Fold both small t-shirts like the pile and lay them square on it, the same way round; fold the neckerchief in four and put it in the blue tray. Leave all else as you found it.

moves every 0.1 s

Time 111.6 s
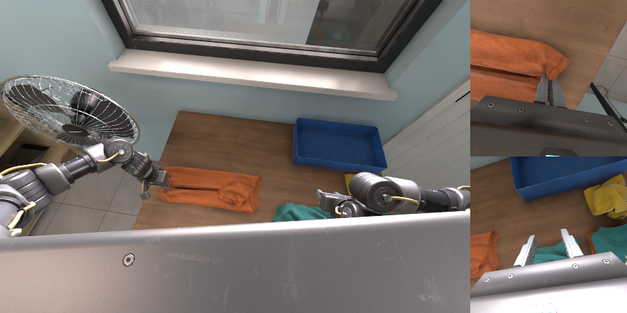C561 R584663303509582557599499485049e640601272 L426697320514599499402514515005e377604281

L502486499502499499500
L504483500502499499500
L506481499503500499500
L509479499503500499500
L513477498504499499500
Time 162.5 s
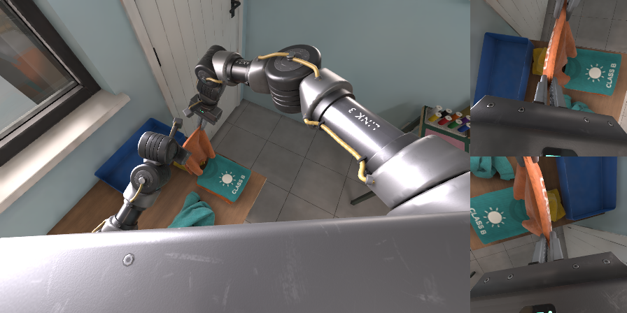C561 R467653367469595497416474548007e531564330 L451653340499588547584526452007e418638254

R503509497501500501500 L502509496501499501500
R506511497 L505511495501499502500
R509511496501500502500 L508510494501500502500
R512509493502499503500 L512509493501500502500
R515507492502500503500 L515507491501500503500
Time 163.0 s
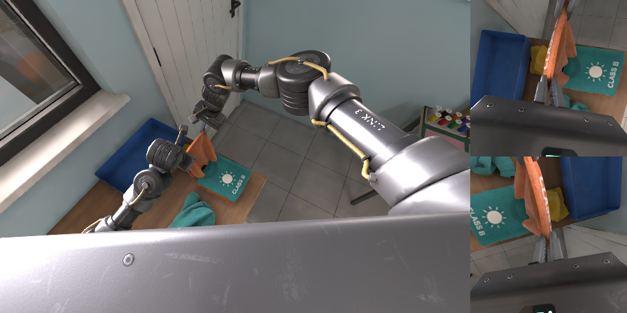C561 R469658365467595498416472547007e539568332 L454657338497588548584528453007e411636255

R517506491502500503500 L517507490502500503500
R517507491501500503500e532504505 L517507490502500503500
R516508491502500503500e530505504 L516508490501500503500
R514509491502500504500e527507503 L515509491501501503500
R514511491502500504500 L515511491501501503500
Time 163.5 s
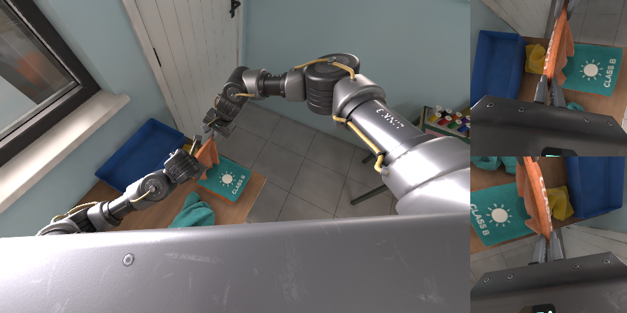C561 R478662360462592502418465546007e555571334 L463662333492586551582535454007e401629267

R515511492502500504500 L514511491502500503500
R514512493502500504500 L514512491502500503500
R514512493502500504500 L513512492502500504500
R513512493502500504500 L513512492501500504500
R513512493502500504500 L513512492501500504500
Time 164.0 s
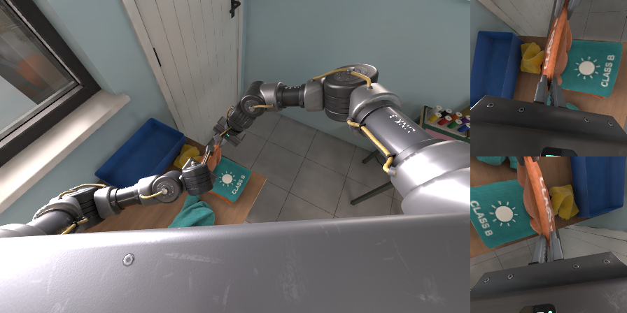C561 R485668357456590505421458545007e567577334 L469668329486583554579542456007e402623279

R513513492502500504500 L513513492502500504500
R513513493503500504500 L512513492502500504500
R512513493503500504500 L511513493502500504500
R511512494502500504500 L511512493501500503500
R509511495502500503500 L509510494501500503500
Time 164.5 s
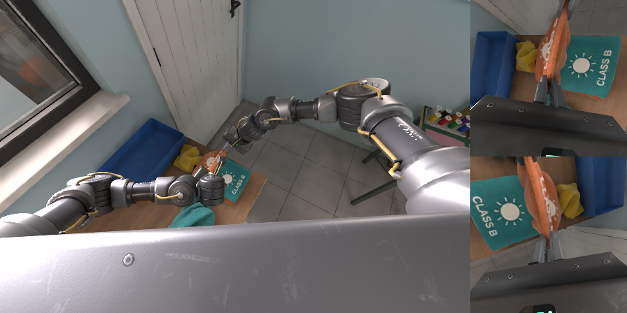C561 R491675353450586508424452543007e577583331 L475675326481580557576549458007e409621288

R507509496502500503500 L507509495501500503500
R505507497 L504507496
R504504499 L503504498
hold
hold
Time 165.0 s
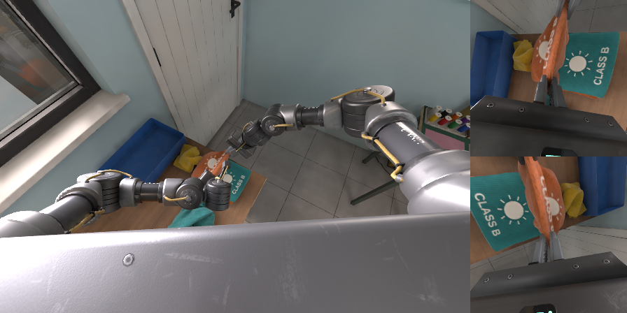C561 R493678352448585509425449542007e580586329 L478678324479579558575551458007e413621289

hold
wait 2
R501501499 L501501499501500501500
R503502498501500501500 L503502498
R506504497501500502500 L505503496501500502500
R508505495501500503500 L508505495501500502500
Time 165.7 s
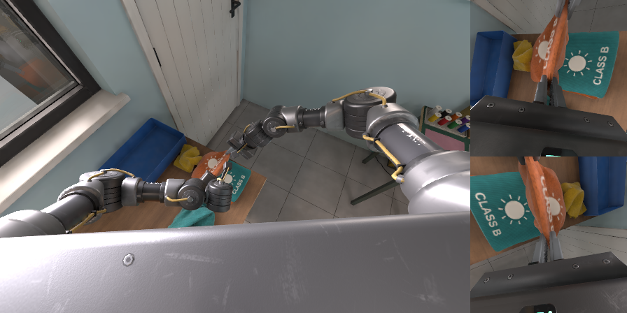C561 R495679351447584510425448542007e582587328 L479678324478578559574552459007e415621290

R511508494502500503500 L511508494502500503500
R512509494502500504500 L512510492502500504500
R513510493502500504500 L513510492502500504500
R513510493502500504500 L513510492502500504500
R513511493503500504500 L512510492502500504500
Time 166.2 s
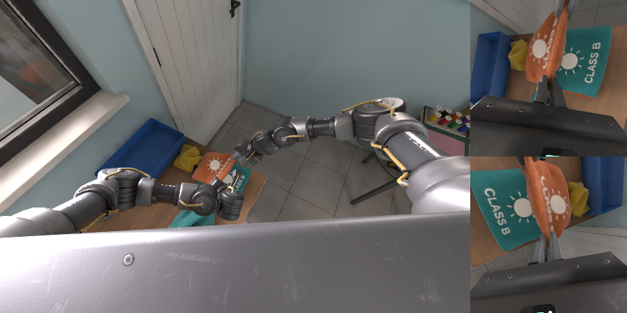C561 R500683348442581512429442540007e590591324 L485683321474574562571558460007e424622292

R512511492503500504500 L512511492502500504500
R512511493502500504500 L512511493502500503500
R512511493502500504500 L512511492502500503500
R513512494502501504500 L512511492501500503500
R512512493502500504500 L512512492501500504500
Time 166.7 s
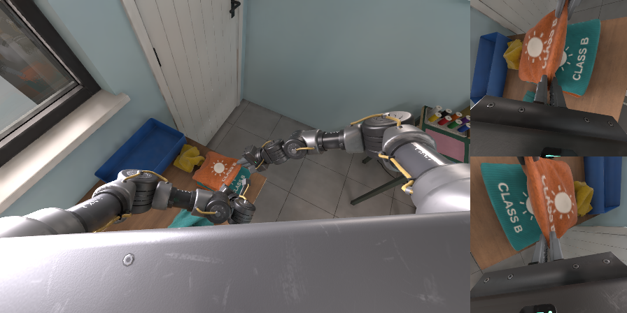C561 R506689344437576515433436538007e597597318 L491689317469570564568563462007e435624291

R512512493502500503500 L512512493502500504500
R511512494503500503500 L511512493502500504500
R510513494502500504500e507509490 L510513494502500503500
R510513495502500504500e505509491 L510513494502500503500
R509512495502501503500 L509512495502500503500
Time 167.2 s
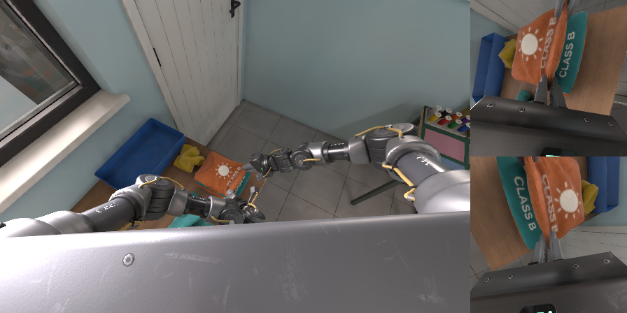C561 R512695341432572518437431536007e601601313 L496695314465566567563569465007e446625288

R507510496502500502500 L507510495
R505508497501500502500 L504507496500500501500
R503505498 L503505497500500501500
hold
hold
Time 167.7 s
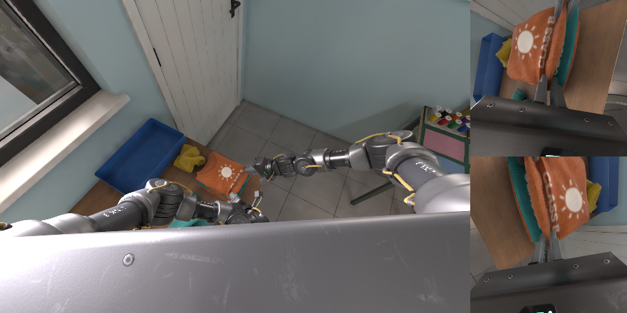C561 R514699340430569519439429535007e602604311 L499699313463564567561571466007e452626285

hold
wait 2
R500499500500500500506 L500499500500500500506
R500498500500500500513 L500498500500500500513
R500497500 L500497500
R501498499 L500497500500500500507
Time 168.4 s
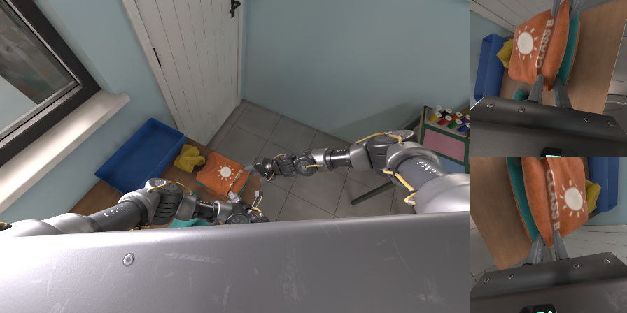C561 R514698340431569519439429535020e603604311 L499698313463564567561571465021e451626286

R501497500 L501498499
R502498499 L502498499
hold
hold
hold
R502499499 L503500498
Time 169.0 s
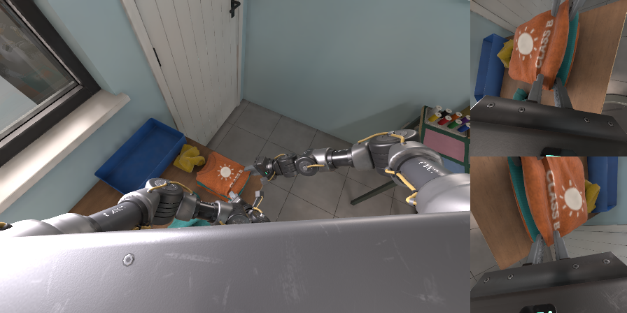C561 R515698340431569519439429535020e603603311 L499697312463564567561571465021e451626286

R506499497500500500503 L506499496
R511498494 L510498494
R514496492 L513496492
R514494493500501499500 L514494492499500498500
R512492495499501497500 L511493492498500497503
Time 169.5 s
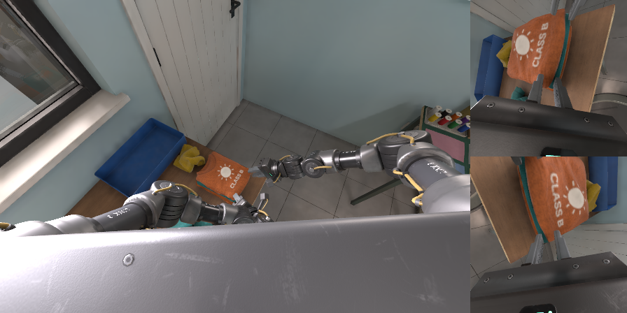C561 R520696337431570519438429535023e609601309 L504696309464565567562570465021e455626284

R510490496498500496500 L509490493498500496500
R509487497497499496503 L507488493498500496504
R508485497497500495500 L506484494497500495500
R507483499497500495500 L504483494497500495500
R505485499498500496500 L502485496498500496500
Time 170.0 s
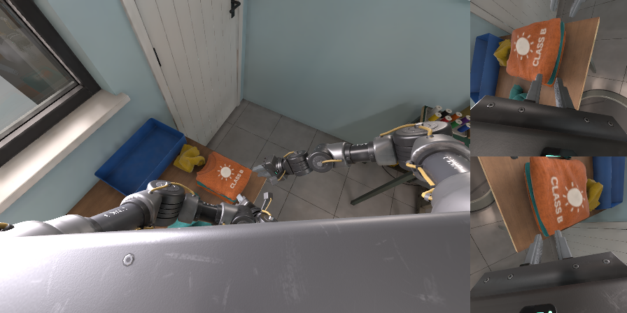C561 R525689336437576516433436538026e614594311 L508689306469571564567564462025e452626285

R503488500499500497500 L501489497
R501494500 L500494499499500499500
hold
R500500500
hold
hold
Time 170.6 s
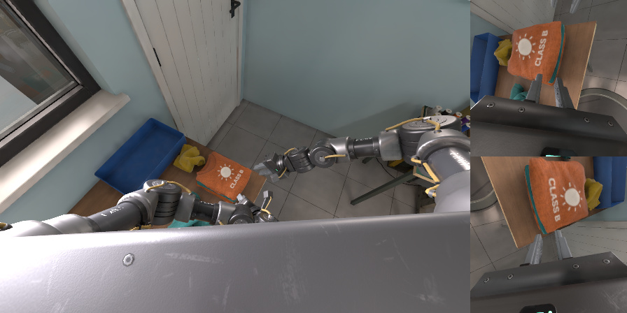C561 R526686336439577516432438539026e615591312 L508686305471572563569561461025e451626285

B496500500
B485500500
B470500500
R500498496500500500500 B456500500
B449500500
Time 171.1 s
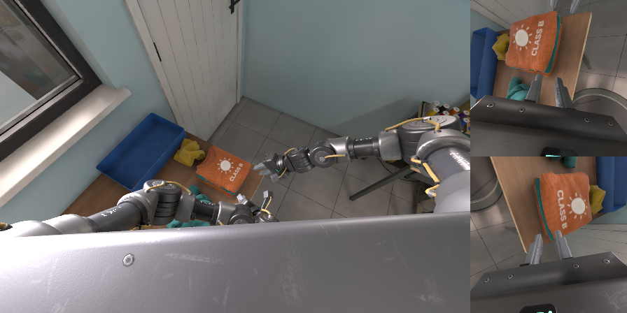C562 R526687335439578515432438539026e615591310 L508687304471573562569561461025e451626283

B447500500
B450500500
B459500500
B473500500
B488500501
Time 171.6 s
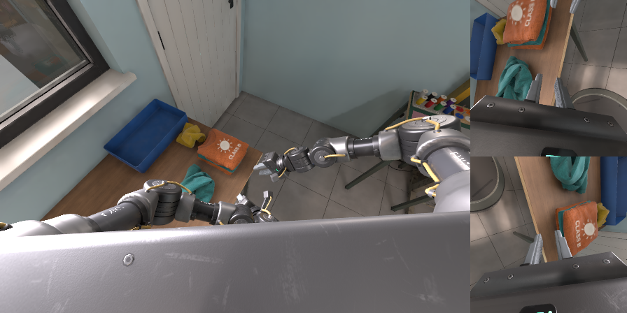C561 R526686336439577516432438539026e614592314 L508686306471572563569562461025e451627287

B498500505
B501500513
B501500524
B501500534
B500500542
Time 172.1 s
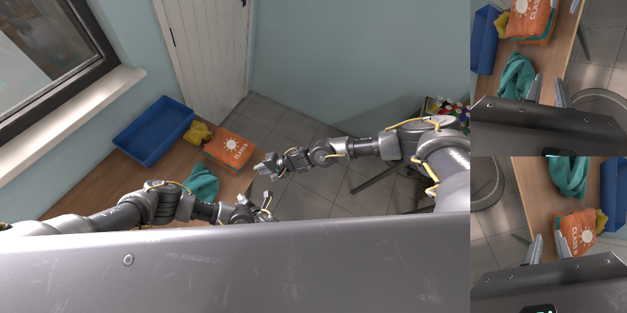C561 R525686336439577515432438539026e614591312 L508686305471572563569562461025e450626285

B500500550
R499500500500499500500 B500500557
L499500501 B500500563
R499500501 B500500569
B500500573
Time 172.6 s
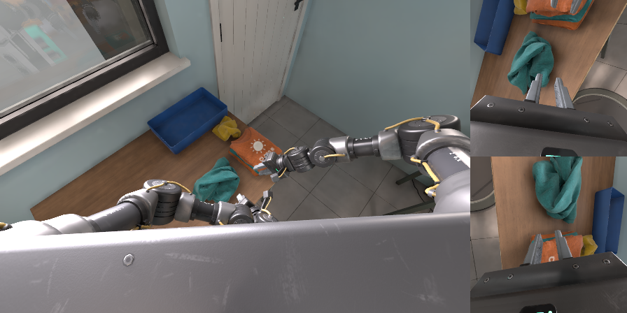C561 R525686336438577515431438538026e614591312 L508686305471572563569561461025e450626285

B500500577
B500500579
L500500500500499500500 B500500580
B500500578
B500500577
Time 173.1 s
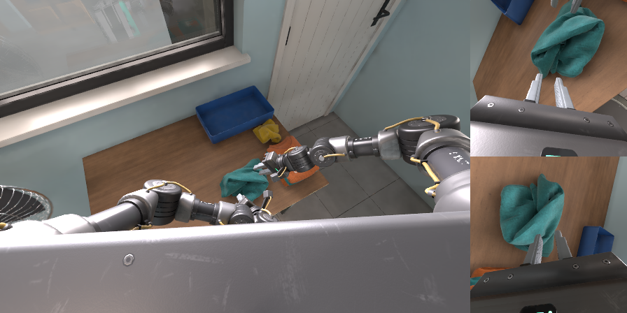C561 R525686336438577515431438538026e614591312 L508686305471572563569561462025e451627285

B500500574
B500500572
B500500565
B500500558
B500500552
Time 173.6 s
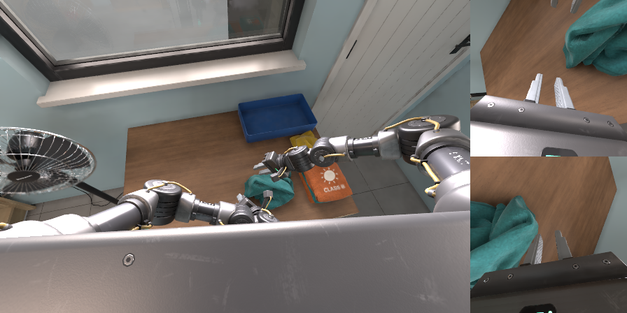C561 R525686336439578515431438538026e615591312 L508686305471572563569561462025e451627285

B500500544
B500500536
B500500526
R501500499 L501500500 B500500516
R502500499 L502500500500501500500 B500500507
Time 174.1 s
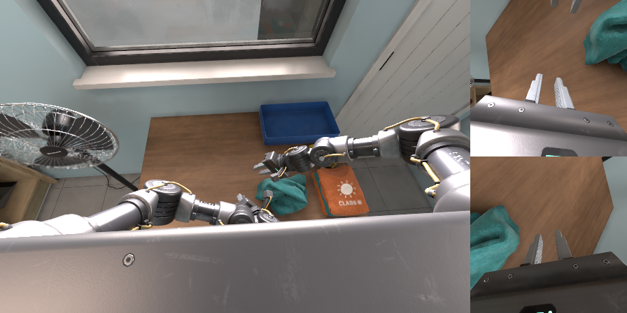C561 R526686336439578515431438538026e615591312 L509686305471572563569561462025e451627285

hold
hold
hold
L499500500
hold
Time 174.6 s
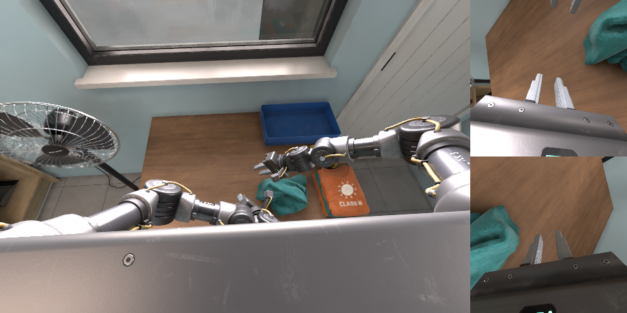C561 R526686336439577515431438538026e615591312 L509686305471572563569561461025e451626285

hold
hold
R501499500500501500500 L500500500500499499500
R503498500499502500500 L500500500500498498500
R505497500499503501500 L501500500500497496500
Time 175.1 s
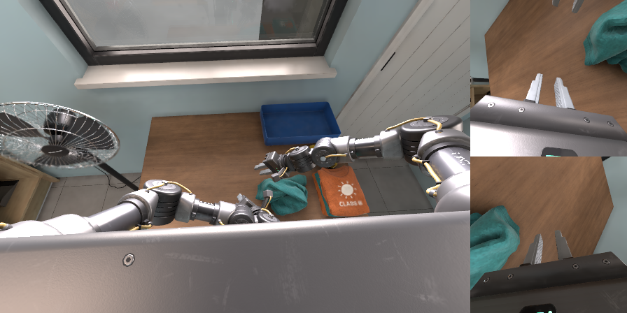C561 R527686336439578515432438540026e615591312 L509686305471573562570560462025e451626285

R508496500499505501503 L502500500499495494503
R512495500498507502500 L503500500499493492500
R515493500497509502506 L503501500499491490504
R517491500497510502500 L504501501499490487500
R518490500497511503500 L504502501499489486506
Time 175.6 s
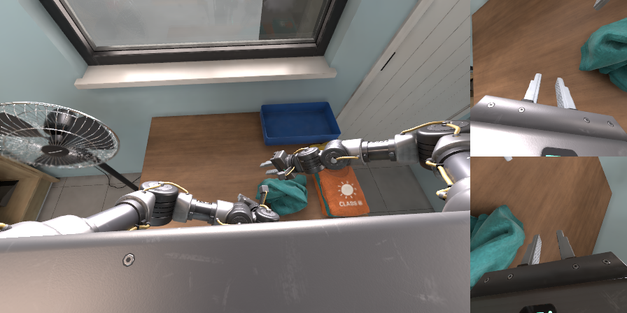C561 R533682336439576521441438552032e622590308 L510687306476578557584546473031e449627285

R519490500496512503500 L504502502499488486500
R519491500496512503504 L504503502498488486500
R519491500496512503500 L505503502498488485500
R519491499496512502500 L505503502499489485503
R518490498497512502500 L505503502499489486500
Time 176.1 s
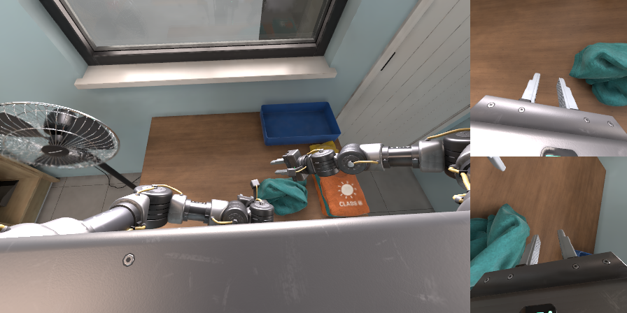C561 R542678336440575528455440566036e631587301 L512688307484584552596525489034e445629283

R518490499497512503504 L506504502499488486500
R518491498496512503500 L506504501499488486500
R518491498496512503500e513491489 L506504502499488486500
R518491498497512504500 L505505503497487486500
R518491497497511505500 L505506503495487487503
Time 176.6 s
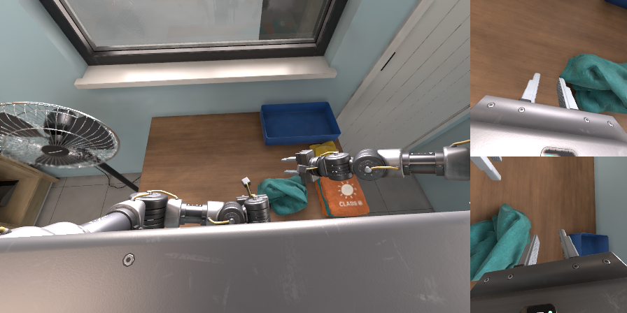C561 R552673335443574536475442578040e639583294 L516691308496589546599498513034e442631279

R519491495497512505500 L506506503495487488500
R518491494497512505500 L507506502495487488500
R518491493497511505500 L508507503495486488500
R518491493497511506500 L507508503495486488500
R518491492498511506500 L508508504495486489500
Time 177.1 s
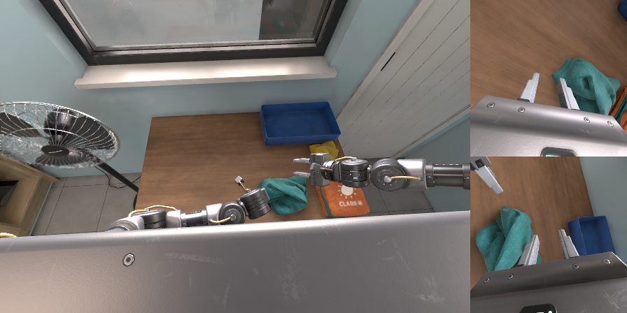C561 R562668332445571544497446584040e646580285 L519695309505593537591481537037e443636268

R517492491498512506500 L508509504495487488500
R517492490497511505500 L508510504495487488500
R517492489497511505500 L507510504495487489500
R516492490498510505500 L507509504496487490500
R514493490498509505500 L506509504497489490500
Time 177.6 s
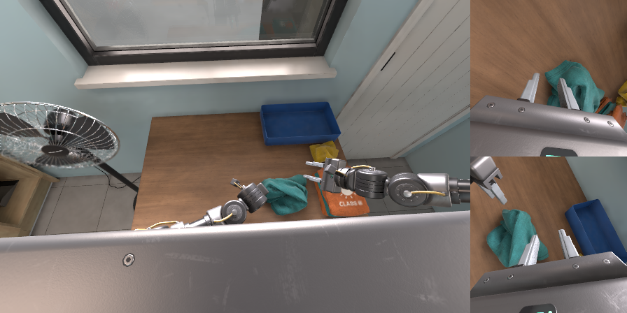C561 R570664327447568551518450585040e652576275 L523700312515594531575469559037e448639257

R511494492498508504500 L505508503497491492500
R509496494498506503500 L504506503497493494500
R505497496499504502500 L502504502498495496500
R503499498 L502502501499497497500
R502499499500501500500
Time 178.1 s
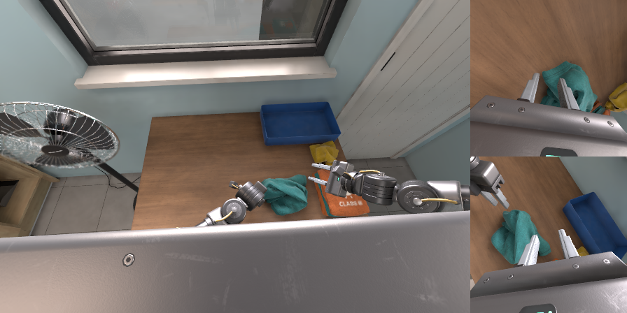C561 R574663324449567554526453584040e654574271 L525702313520593529566465567037e452639251

hold
R500500500
L499500500
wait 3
Le495500506
Le492499510
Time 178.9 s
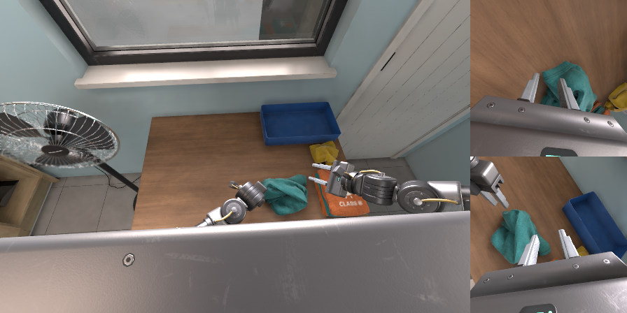C561 R574663324449567554527453584040e654574271 L525702313520593529566465567037e451639252

Le492499511
L501503500
L502506501
L504508500
L504510501
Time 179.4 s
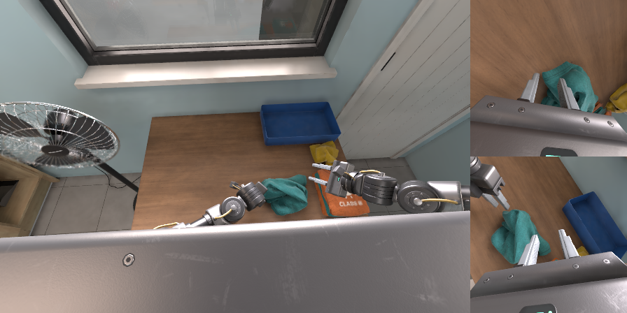C561 R574663324449567554527453584040e654574271 L526704313520593529566465567037e451639255

L504511501
L504511501
L504509501501500500500
L503507501
L501504500
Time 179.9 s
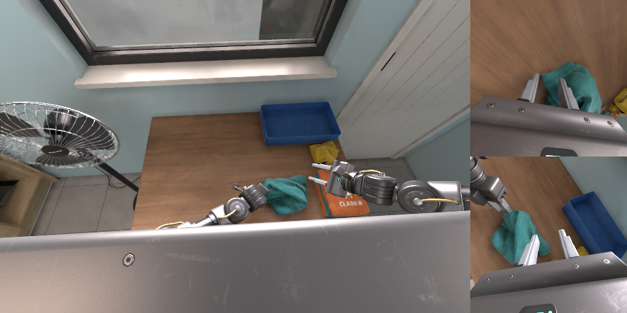C561 R574663324449567554527453584040e654574271 L528709313520593530566465566037e454638256

hold
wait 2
L500500500
hold
L501501501
L501502501
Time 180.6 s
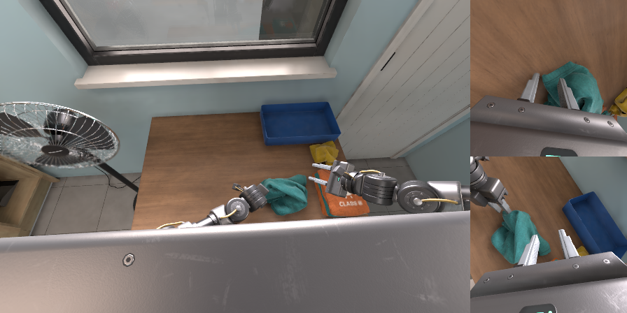C561 R574663324449567554527453584040e654574271 L528710314520593530566464566037e454638256

L500502501e499499505
L500502501
L500503502500499500495
L501503502
L501503502500500500490
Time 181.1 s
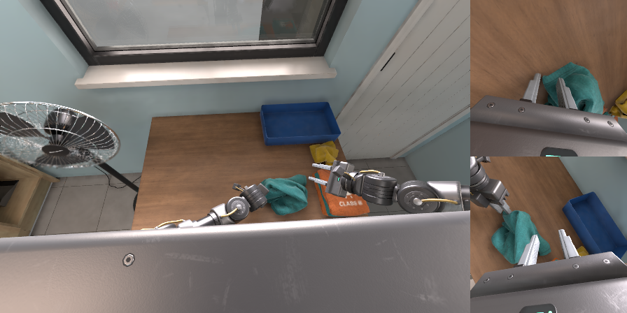C561 R574663325449567554527453584040e654574271 L528711314519593530565465567033e455638258

L502502502
L502501501500500500494
L502501501e499500504
L501501501500500499494
L500501501
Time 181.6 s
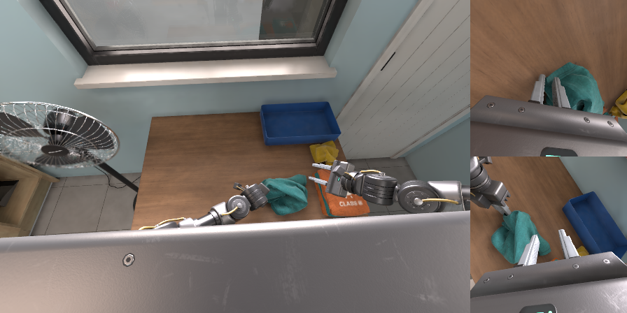C561 R574662324449567554527453584040e654573271 L529711315520593530565465567016e455637258

L501501501500500500495
hold
L501502501500500500497
L500500500
L500499500500500500497
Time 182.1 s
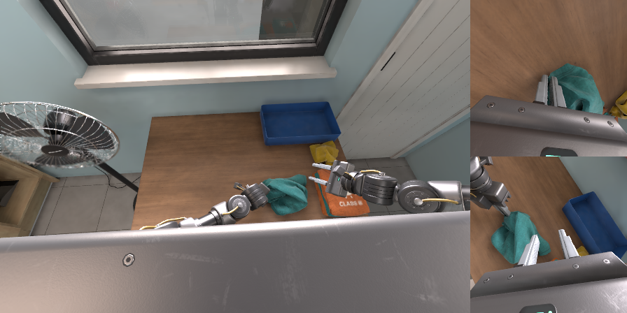C561 R574663324449567554527453584040e654573271 L529711315520593530565465567003e455637259

hold
L499500500500500500505
hold
hold
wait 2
L500500500500500500495
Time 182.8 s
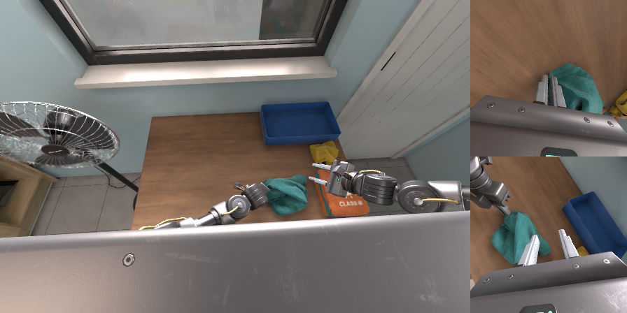C561 R574663324449567554527453584040e654574271 L529711315520593530566465567006e455637259

hold
hold
hold
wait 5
L500499500501501501500
L500496500502502501500
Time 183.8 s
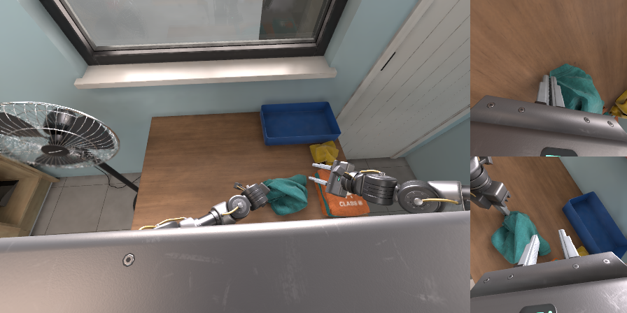C561 R574663324449567554527453584040e654574271 L529711315519593530566465566003e455637259

L500494500503503502500
L500492501503504502500
L500490501504506503500
L500488501505507503500
L499486501506507504500
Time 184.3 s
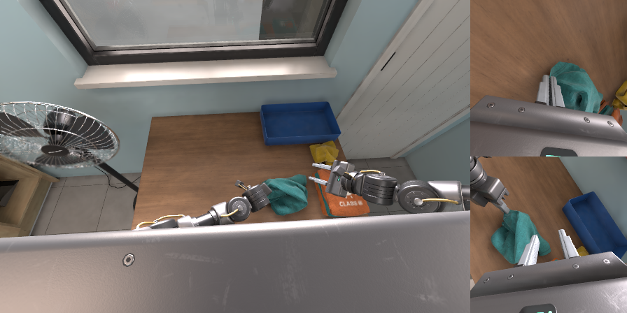C561 R574663324449567554527453584040e654573271 L529706315518592535574464557003e452637261

L499483503507509505500
L499481503508510506500
L499479503508511506500
L499478504509511506500
L499476505510512506500
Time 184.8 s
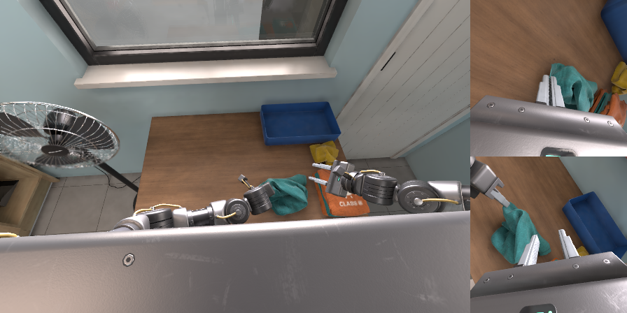C561 R574663324449567554527453584040e654574271 L529695317516588545586465537003e447635269

L498476504510512507500
L498476505509512508500
L499475505509511508500
L498475505509511509500
L498475506509510510500
